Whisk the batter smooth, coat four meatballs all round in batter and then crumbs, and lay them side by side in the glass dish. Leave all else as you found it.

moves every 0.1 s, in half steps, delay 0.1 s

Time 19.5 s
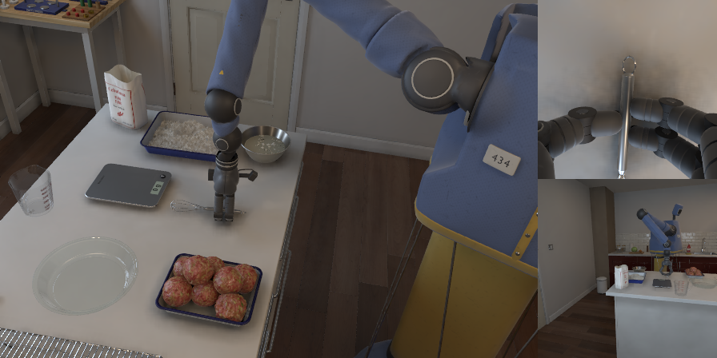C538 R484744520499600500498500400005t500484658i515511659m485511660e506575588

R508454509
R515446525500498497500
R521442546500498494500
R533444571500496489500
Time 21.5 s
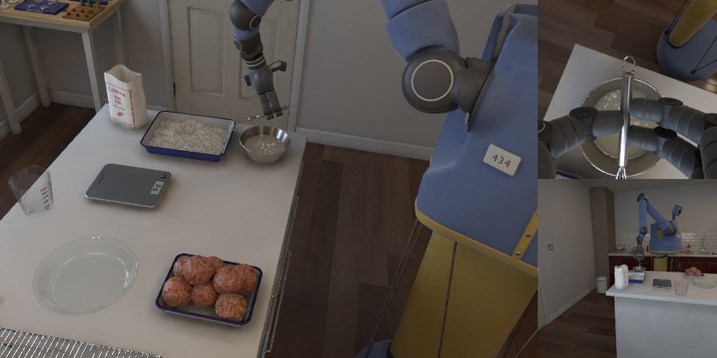C538 R519705597537593503509500400003t500485658i515511659m485510660e546528585

hold
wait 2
R500498497
hold
hold
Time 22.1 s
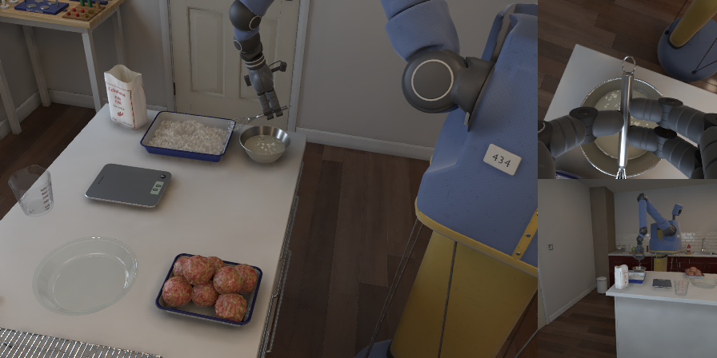C538 R519705596537593504509500400003t500485658i515511659m485510660e546528585

R503496497501500499500
R513490499502500487500
R525482501502500473500
R531478501504500458500e406538470
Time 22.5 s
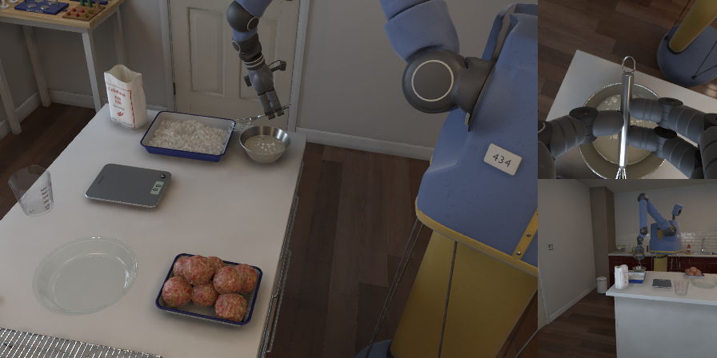C538 R522703597546589505509500400003t500485658i515511659m485510660e540528582

R533476500505500449500e381556460
R531484501505500446500e365570451
R530498500505500449500
R527520500504500458500
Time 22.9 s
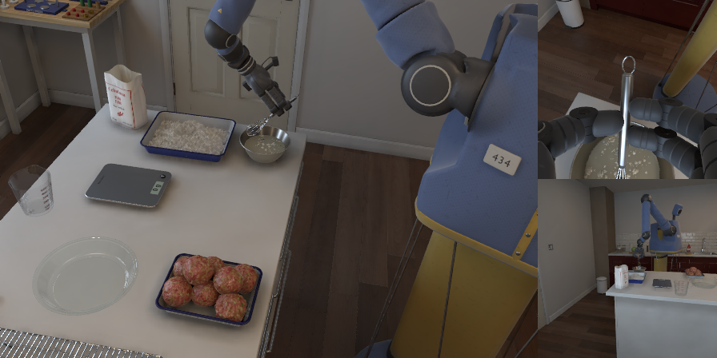C538 R529699598574567507509500400003t500485658i515511659m485510660e517540573

R523538501504500466500
R518542502502500476500
R514534501502500485500
R538524508502500490500
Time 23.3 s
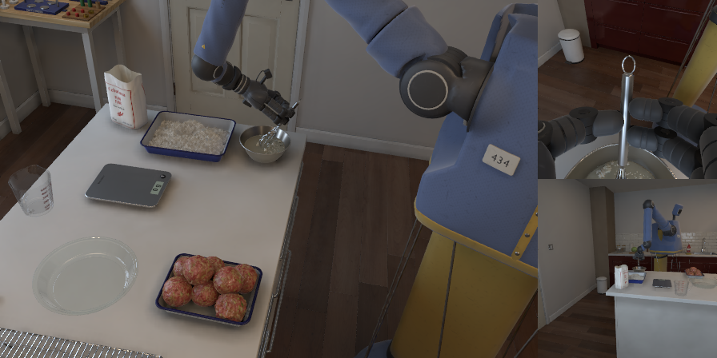C538 R532707598585552508509500400003t500485658i515511659m485510660e501557571

R583520521
R565514538
R485504552
R427498530
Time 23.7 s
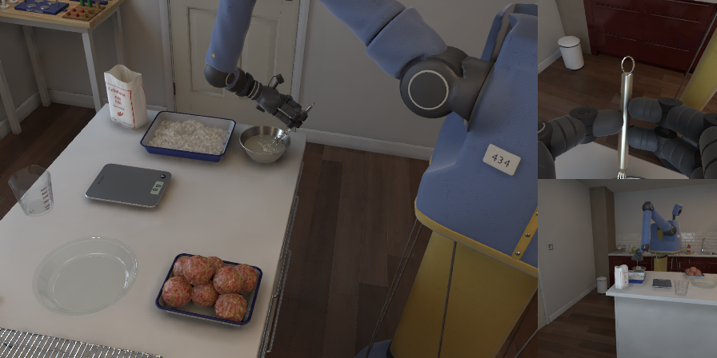C538 R540710605586550508509500400003t500485659i515510659m485510660e500560572

R417500476
R451500439
R500496429
R539496448
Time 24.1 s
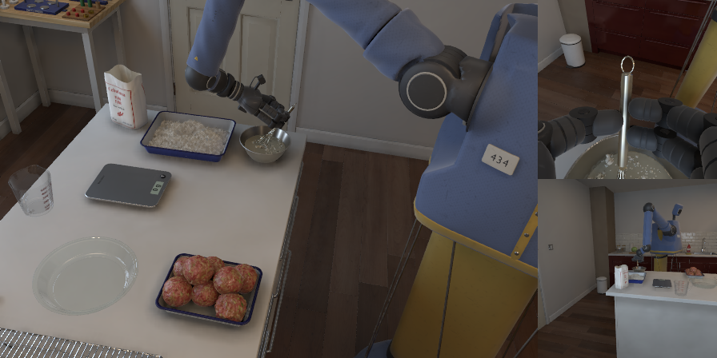C538 R529711597586550508509500400003t500485659i515510659m485510660e498562570

R558496474
R558498509
R547500541
R515498563
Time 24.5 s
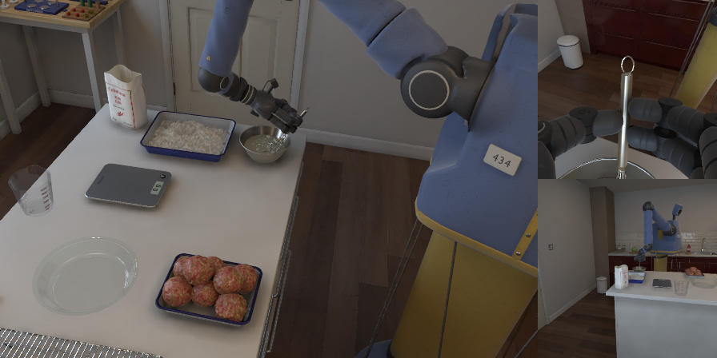C538 R540711597586550508509500400003t500485659i515510659m485510660e501560572

R473496568t500514490e485524498
R436496540
R414498490
R433498434
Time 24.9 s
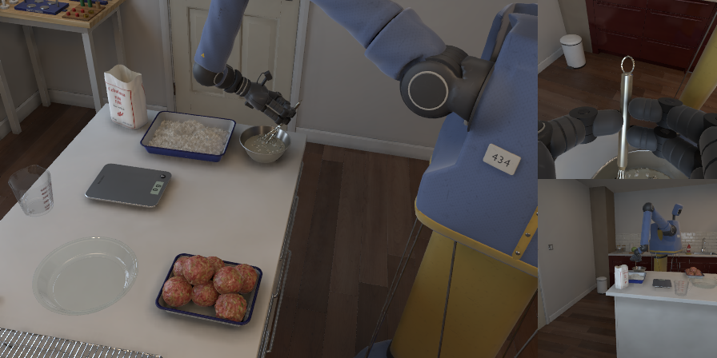C538 R528711605586550507509500400003t500485659i515510659m485510660e497564570

R485498393
R550498404
R604498450
R613496518
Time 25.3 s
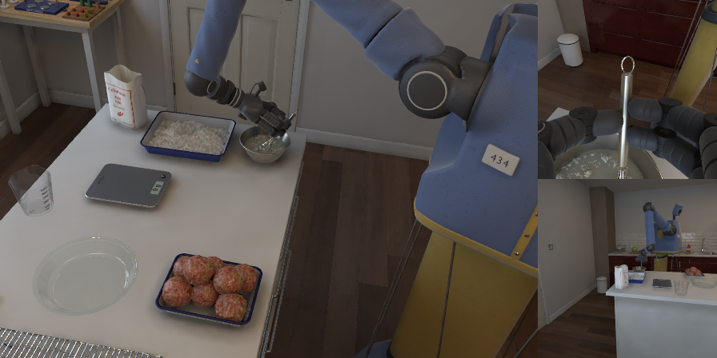C538 R535711588586550509510501400003t500485659i515510659m485510660e500560572

R582498582
R519498608e493518504
R448498600500500500500
R406496549
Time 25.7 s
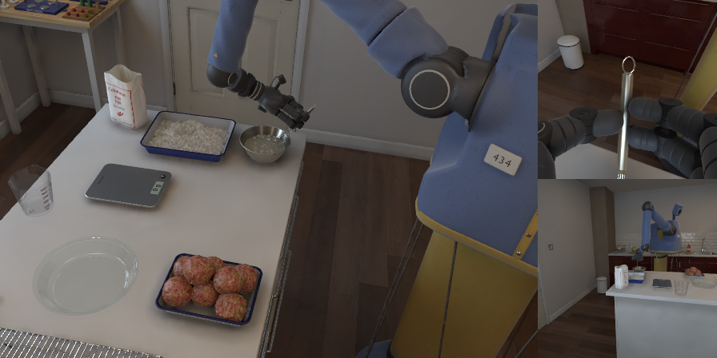C538 R539711607586550507509500400003t500485659i515510660m485510660e500561572

R400496478
R436496423
R498498401
R551498423
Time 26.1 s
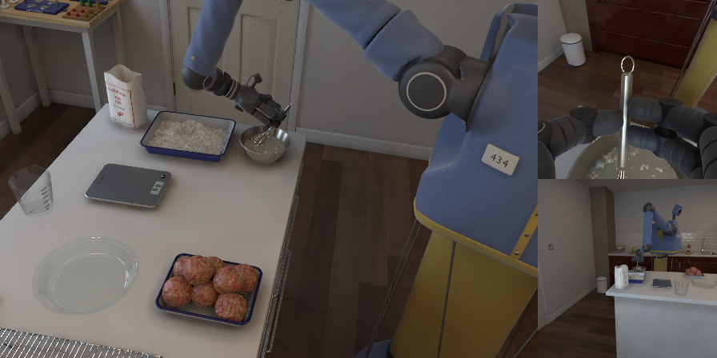C538 R526711596586550508509500400003t500485659i515510659m485510660e498563570

R579498470
R572498518
R543498550
R506498560
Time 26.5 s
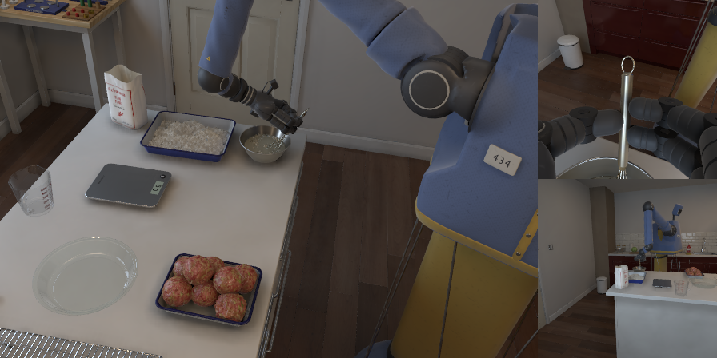C538 R539710597586550508509500400003t500485659i515510659m485510660e501560572

R474498551
R452496525
R439496491
R452496454
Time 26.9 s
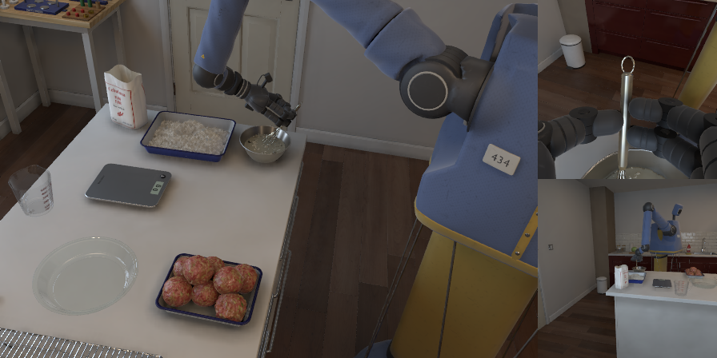C538 R530711602586550508509500400003t500485659i515510659m485510660e498562570

R486498420e498508504
R535498423e512498516
R587498455
R601498512
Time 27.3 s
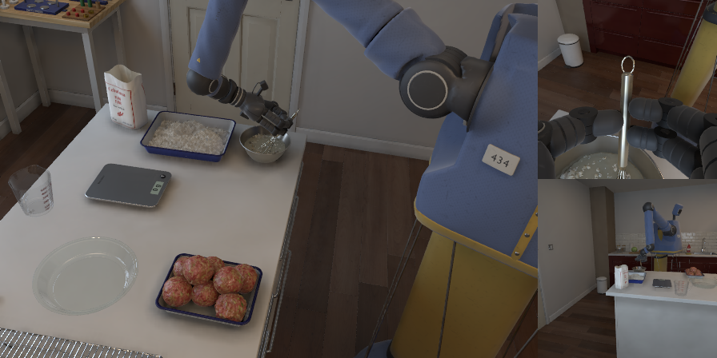C538 R536711589586550509510501400003t500485659i515510659m485510660e501560572

R578498575
R519498605
R450496601m500490495
R403496549
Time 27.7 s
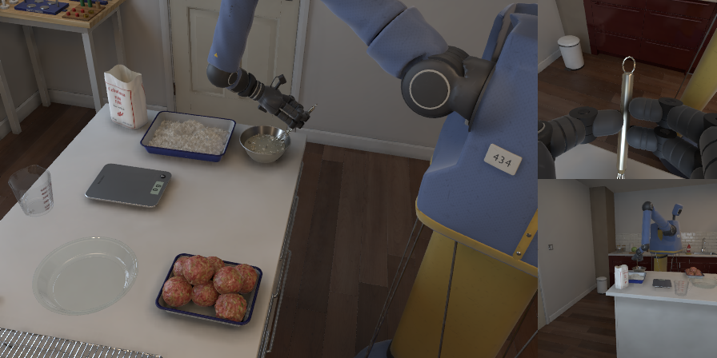C538 R540710607586550508509500400003t500485659i515511660m485510659e500561572

R390498479
R427498418
R490498386
R554498403e518494519
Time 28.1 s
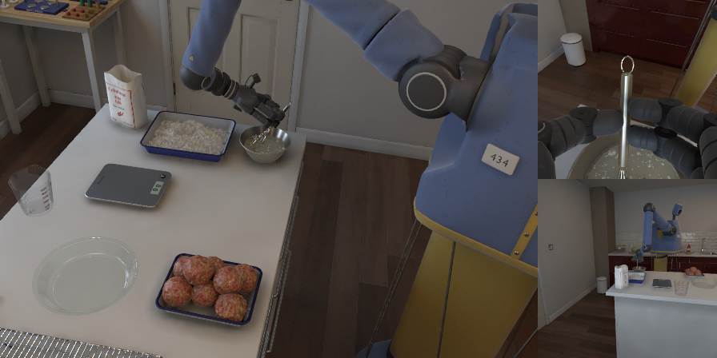C538 R525711595586550508509500400003t500485659i515510659m485510660e497563570

R599496457
R595498496
R551498505
R511498500
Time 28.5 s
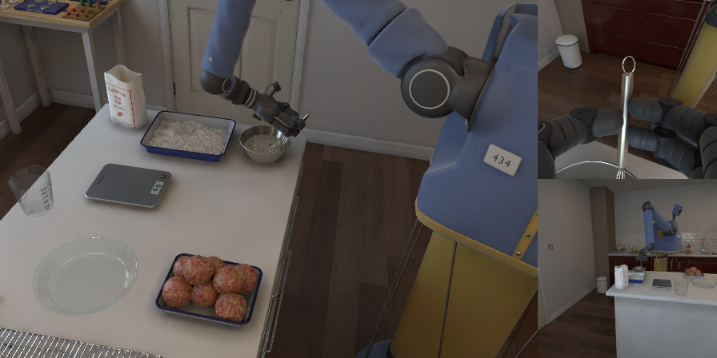C538 R541711590586550509510501400003t500485658i515511660m485510660e502559573

hold
hold
hold
hold
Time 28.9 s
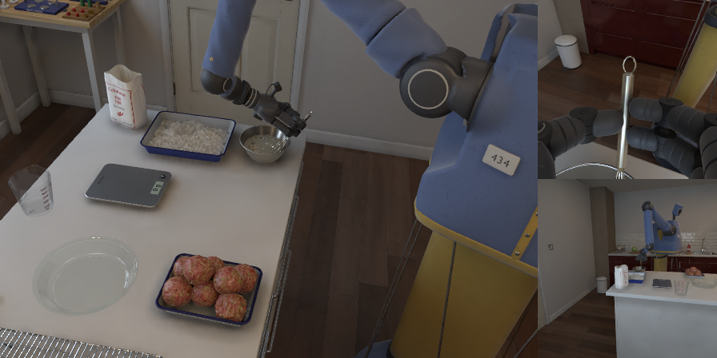C538 R541711590586550508509501400003t500485659i515511660m485510660e502559573

hold
hold
R508498544
R510498581
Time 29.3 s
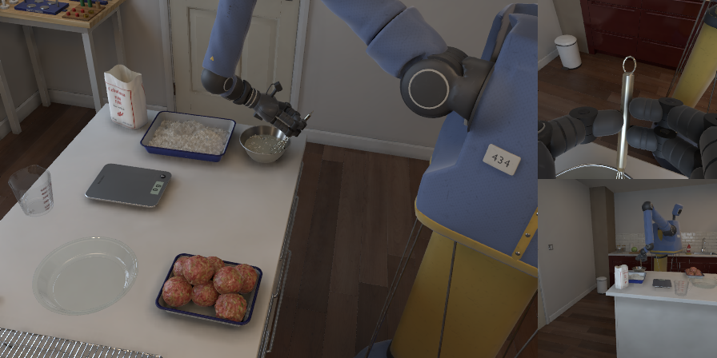C538 R541711593586550508509500400003t500485659i515511660m485510660e502559573

R480498576
R449498545
R440496503
R452498469
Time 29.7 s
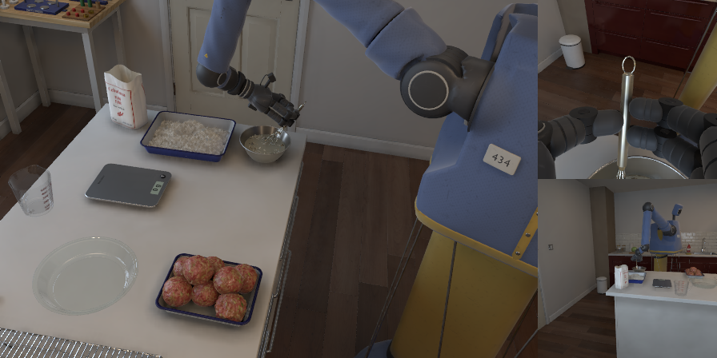C538 R533711603586550508509500400003t500485659i515511660m485510660e499562571

R479496445
R508498438
R547498454
R573498481
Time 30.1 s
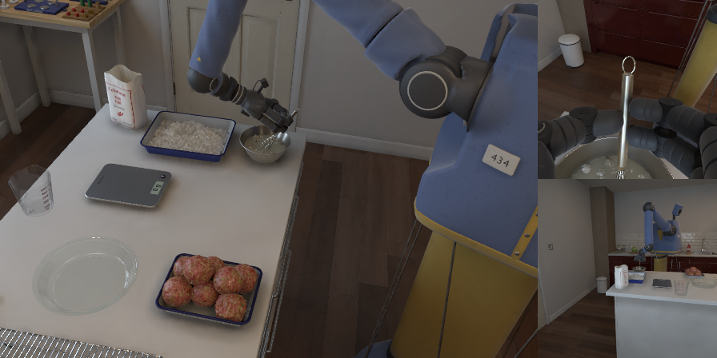C538 R534711592586550509510501400003t500485659i515511660m485510660e500560571

R574498532
R550498577e504508510
R490496592
R432496577
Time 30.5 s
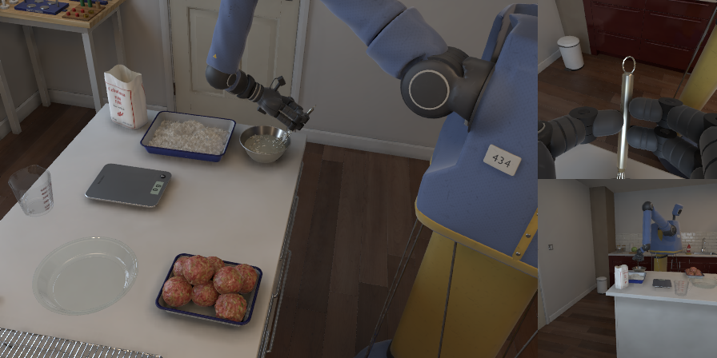C538 R542710604586550508509500400003t500485659i515510660m485510660e501560573

R400498516
R403500448
R456498397
R521496382
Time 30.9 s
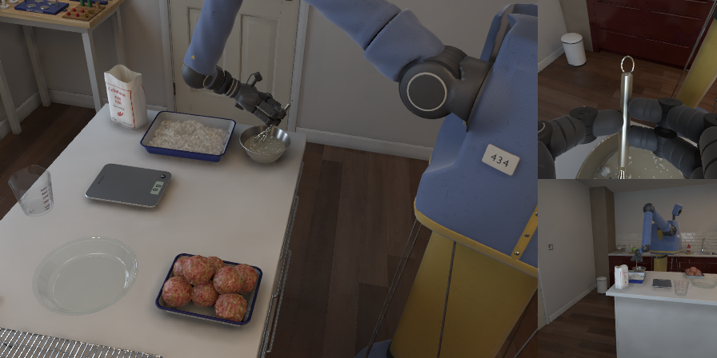C538 R524711598586550508509500400003t500485659i515510659m485510660e497564570

R583496422
R615498483
R597500552
R549498597t500514489m500491495
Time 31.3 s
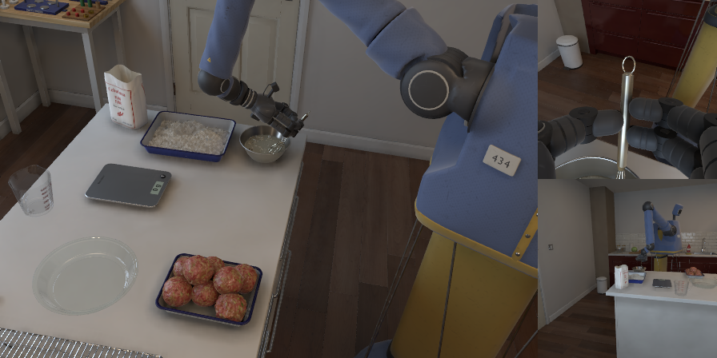C538 R543711593586550509510501400003t500485658i515511660m485510659e502559573

R480496595e483524499
R430496563
R419498504
R437498452
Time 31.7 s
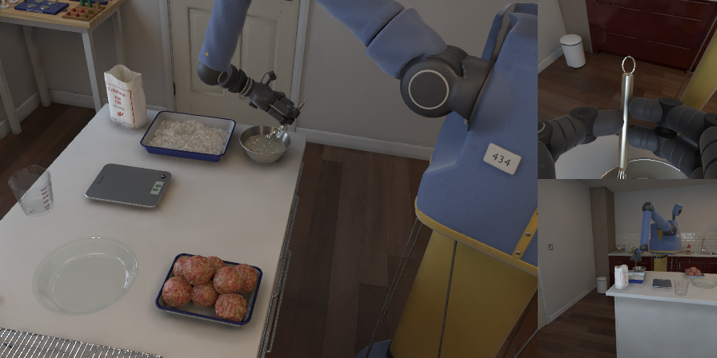C538 R532711606586550507509500400003t500485658i515511660m485510660e499562571

R478496430
R521496434
R550498459
R558498489
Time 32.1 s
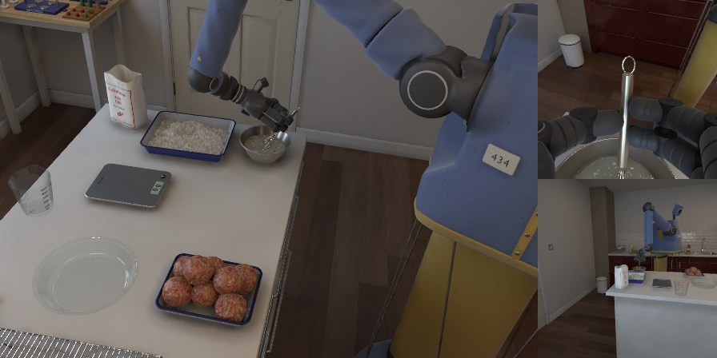C538 R533710594586550509510501400003t500485658i515511660m485510660e500561572

R553498527
R535498555
R495498568
R454496562
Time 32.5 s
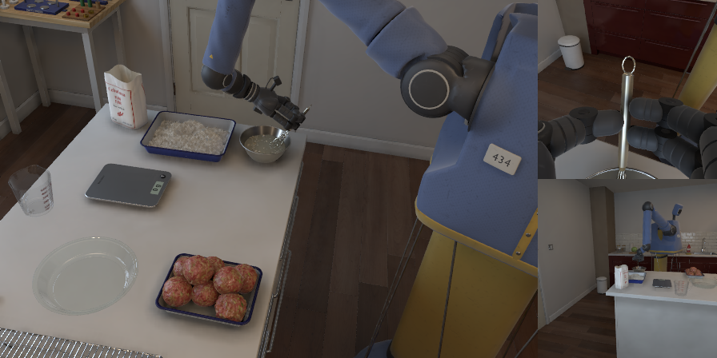C538 R539710603586550508509500400003t500485658i515511660m485510660e500560572

R422498516
R415498459
R457498409
R517496392e511498512
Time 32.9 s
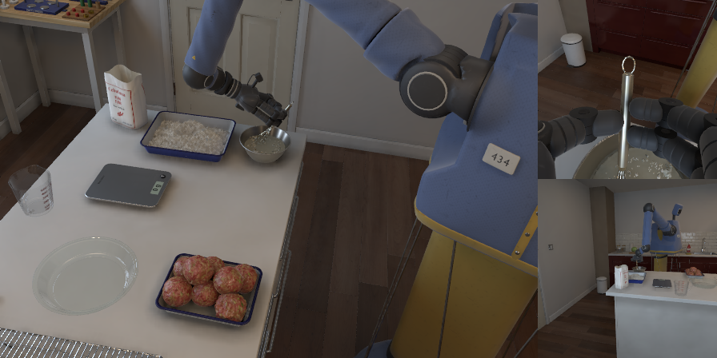C538 R525711598586550508509500400003t500485658i515511660m485510660e497563569

R581496425
R615498480
R600498552
R554498600
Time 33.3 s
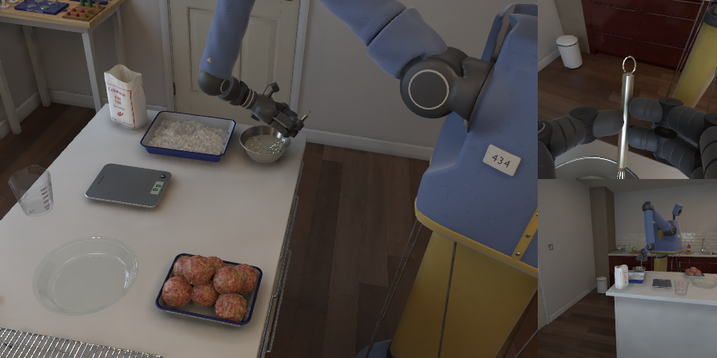C538 R543711592586550509510501400003t500485658i515511660m485510659e502559573

R482496607t500514490i500488493m500491497
R424496579
R402496512
R413498447
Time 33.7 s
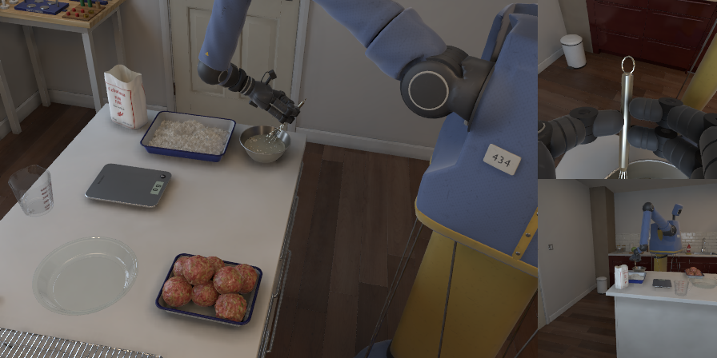C538 R531710607586550507509500400003t500485658i515511660m485510660e498563570

R467498408e492514500
R526498408
R566498447
R577496497
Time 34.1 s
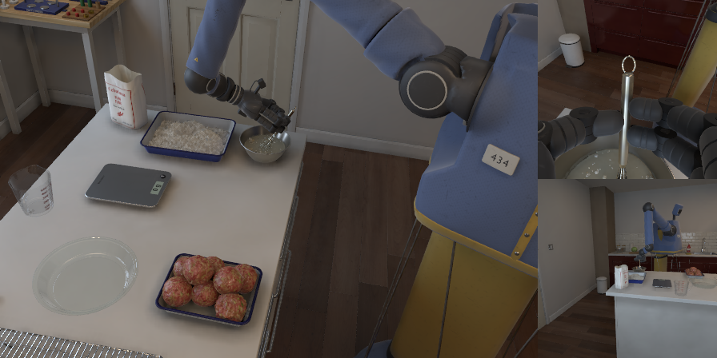C538 R532710592586550509510501400003t500485658i515511660m485510661e500561572

R558498536
R526498555
R489498556
R463498543
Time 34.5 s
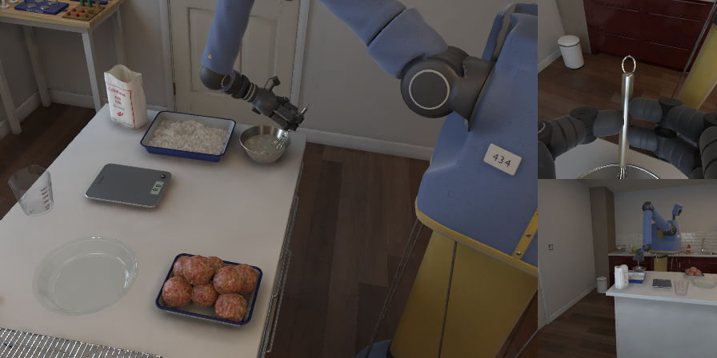C538 R538710601586550508509500400003t500485658i515511660m485510661e500560572

R443496509
R439496472
R468496434
R509498413
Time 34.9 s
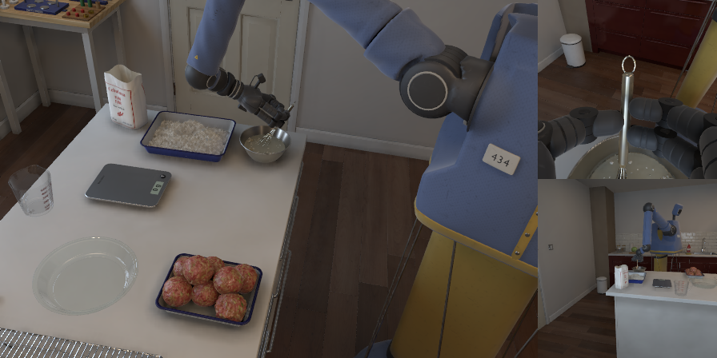C538 R527710597586550508509500400003t500485658i515511660m485510661e498563570

R565498434
R599498471e526486522
R575498493
R530498500
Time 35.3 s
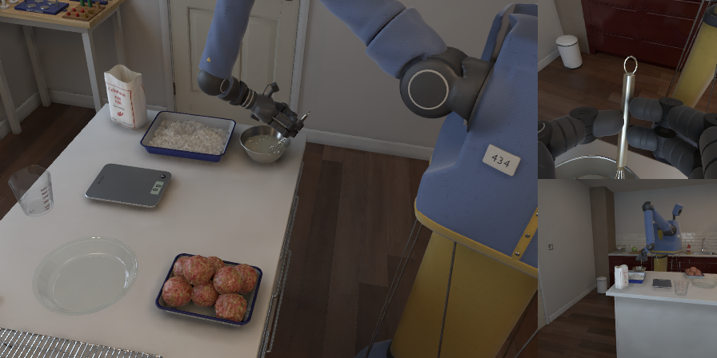C538 R541710588586550509510501400003t500485658i515511661m485510660e503558574

hold
R501500499
hold
hold
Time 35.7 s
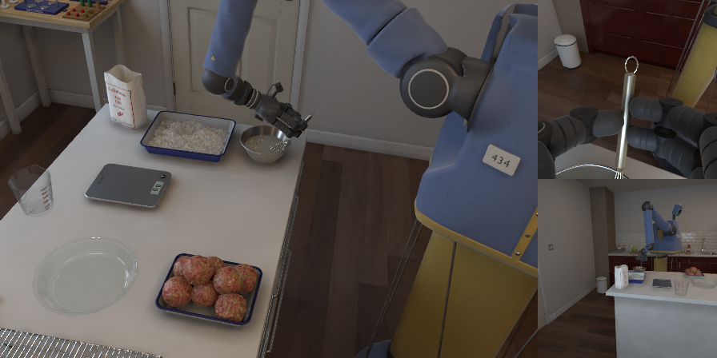C538 R541711588586550508509501400003t500485658i515511661m485510660e503558574

Ri500487491m500491496
hold
hold
R521498552
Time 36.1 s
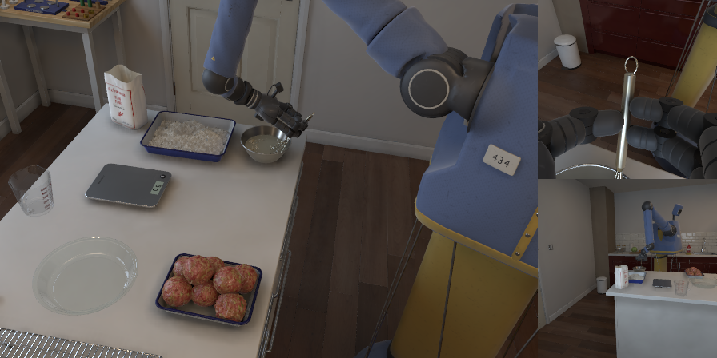C538 R542710588586550508509501400003t500485658i515511661m485510660e503558574

R529498602
R485496610
R426496585
R396496517
